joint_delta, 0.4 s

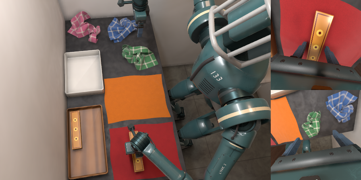R joints -10 115 17 123 114 -82 38, 339 -340 246, 0 0 -100, 0 -100 0, 110. L joints 46 48 -56 109 -117 97 -39, 421 230 32, 1 1 -100, -100 -1 -1, 63. Torso joints 322. Camera 511 372 1063, -12 -40 -91, -99 15 6

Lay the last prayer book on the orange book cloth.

L538496517512534546511500
